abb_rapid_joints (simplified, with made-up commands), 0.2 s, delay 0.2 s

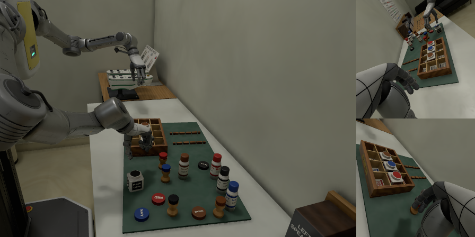R joints 20 76 -66 129 11 -37 60, 462 -285 122, 3 2 -100, 87 48 3, 59, tips 12 13 134, 26 88 135, 7 89 135, -11 43 71. L joints 24 56 -20 110 84 -75 -34, 573 309 212, 0 0 -100, -34 94 0, 60, tips 12 -13 134, 26 -89 136, 7 -89 135, -11 -44 71. Torso joints 819. Base. Camera 310 -1050 636, 33 84 -43, 94 -34 7
T_ROB_R: MoveAbsJ [20.2,76.4,-66.3,129.0,10.9,-37.4,59.7], v10, fine, tool0;
T_ROB_R: g_MoveTo 59.4;
T_ROB_R: Set_thumb [12.4,13.1,134.0];
T_ROB_R: Set_index [25.5,88.4,135.3];
T_ROB_R: Set_middle [6.6,88.8,135.1];
T_ROB_R: Set_ring [-10.8,43.4,70.9];
T_ROB_L: MoveAbsJ [24.2,55.9,-19.7,110.2,84.0,-74.7,-33.8], v10, fine, tool0;
T_ROB_L: g_MoveTo 59.7;
T_ROB_L: Set_thumb [12.4,-13.0,133.7];
T_ROB_L: Set_index [25.6,-89.1,135.6];
T_ROB_L: Set_middle [6.9,-88.6,135.1];
T_ROB_L: Set_ring [-11.1,-43.9,71.5];
Set_torso [818.9];
Set_base [0.0,0.0,0.0];

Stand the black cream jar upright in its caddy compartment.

T_ROB_R: MoveAbsJ [14.7,83.2,-65.5,123.2,9.6,-21.8,56.2], v150, fine, tool0;
T_ROB_R: Set_thumb [12.3,13.4,133.9];
T_ROB_R: Set_index [25.5,88.6,135.4];
T_ROB_R: Set_middle [6.6,88.7,135.0];
T_ROB_R: Set_ring [-10.8,43.4,71.0];
T_ROB_L: MoveAbsJ [24.3,55.8,-19.8,110.1,83.9,-74.8,-33.8], v10, fine, tool0;
T_ROB_L: g_MoveTo 59.8;
T_ROB_L: Set_thumb [12.7,-12.9,133.7];
T_ROB_L: Set_index [25.5,-89.4,135.3];
T_ROB_L: Set_middle [6.6,-88.9,134.8];
T_ROB_L: Set_ring [-11.1,-43.9,71.6];
